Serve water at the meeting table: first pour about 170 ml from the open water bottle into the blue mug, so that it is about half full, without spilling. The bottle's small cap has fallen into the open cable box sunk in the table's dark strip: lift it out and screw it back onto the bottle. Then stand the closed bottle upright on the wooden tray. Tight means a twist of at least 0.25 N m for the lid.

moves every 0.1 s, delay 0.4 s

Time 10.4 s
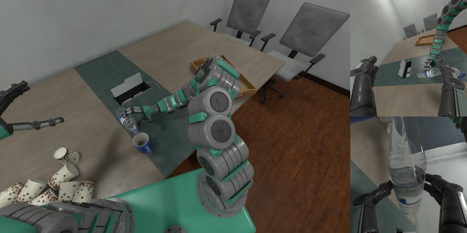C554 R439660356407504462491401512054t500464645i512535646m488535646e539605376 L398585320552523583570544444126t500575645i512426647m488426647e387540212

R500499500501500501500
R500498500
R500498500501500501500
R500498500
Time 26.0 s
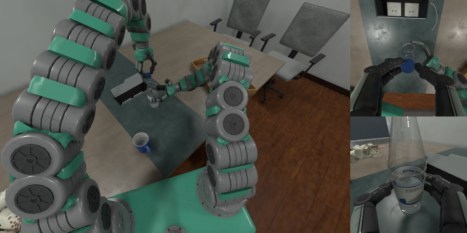C554 R469663403405526482481500598054t500464645i512535646m488535646e553591389 L467621404500600500575500567023t500520645i512481646m488479647e458540342

L502508500500499501500
L502510500
L501511500
L500510500
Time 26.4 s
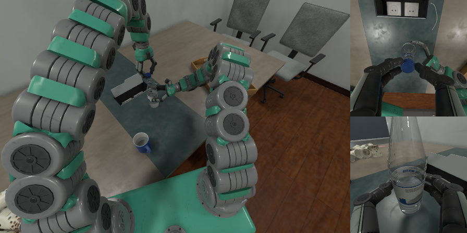C554 R469663403405526482481500598054t500464645i512535646m488535646e553591389 L467621404500600500575500567023t500520645i512481646m488479647e458540343

L499508500
L500506500
L500505500
L500504500
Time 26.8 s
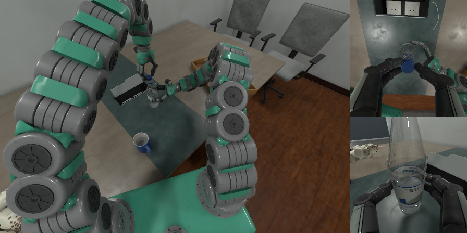C554 R469663403405526482481500598054t500464645i512535646m488535646e553591389 L468626404499600499574501567023t500520645i512481646m488479647e460542343

L500504500500501500500
L501504500500506500500
L501504500500513500500
L501504500500521500500
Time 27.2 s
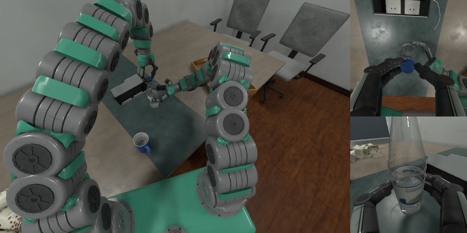C554 R469663403405526482481500598054t500464645i512535646m488535646e553591389 L468628404500600499574501567023t500520645i512481646m488479647e460543343

L501504500500529500500t500493499m500510497
L501504500500536501500
L501501500500540501500
L501501499500541500500t500491497i500504500m500507498e498505499
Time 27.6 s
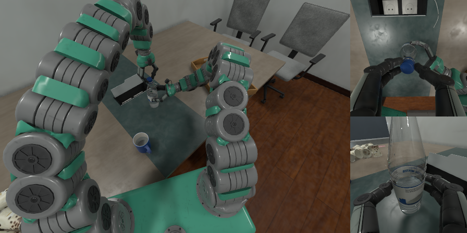C554 R469663403405526482481500598054t500464645i512535646m488535646e553591389 L468629404500600500585500552023t500519644i512480646m488478647e460543343

L501501499500541500500
L500501498499540500500
L500501498499540499500
L500501498499541499500
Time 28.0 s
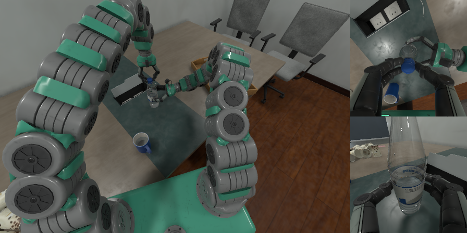C554 R469663403405526482481500598054t500464645i512535646m488535646e553591389 L468630403499600500600501497023t500521646i512482646m488480646e460545343

L500501498500541500500
L500501499500541500500
L500501499499541500500
L499501499499540500500e493507500
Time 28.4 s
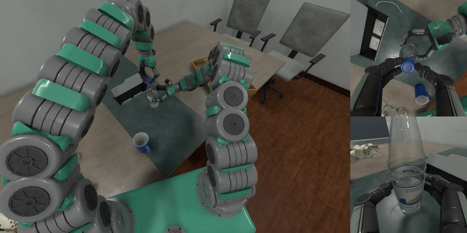C554 R469663403405526482481500598054t500464645i512535646m488535646e553591389 L468630403499600500584501446023t500520646i512481647m488479646e460546342

L500501499500541499500
L499501499500541499500
L499501499499540500500
L499501500499541500500i500506498
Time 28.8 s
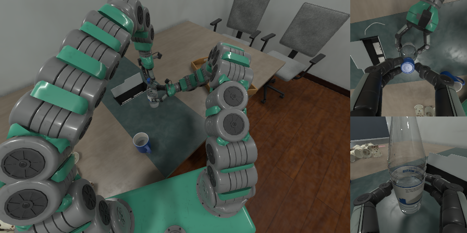C554 R469663403405526482481500598054t500464645i512535646m488535646e553591389 L468630402498600500529501404023t500520645i512481647m488479646e459547341

L499501500499541499500e492506501
L498501499499541499500e498500500
L498501499500541500500e497502500
L499501500500541500500e497502500
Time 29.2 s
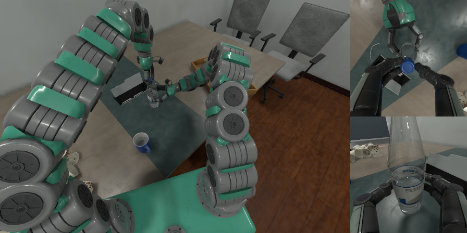C554 R469663403405526482481500598054t500464645i512535646m488535646e553591389 L468630402499600501475500403023t500520645i512481647m488479646e455550341

L499501500499540500500e497502502
L499501500499540500500e498502502
L499501500500539500500e498501501
L499501500500532500500e501500500
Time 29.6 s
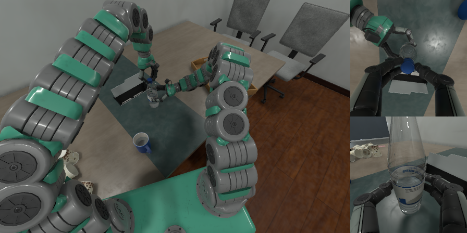C554 R469663403405526482481500598054t500464645i512535646m488535646e553591389 L467630402500600501423500437023t500520645i512482647m488479646e454550341

L500501500500522500500
L500501500500511501500
hold
L500500500500500500500
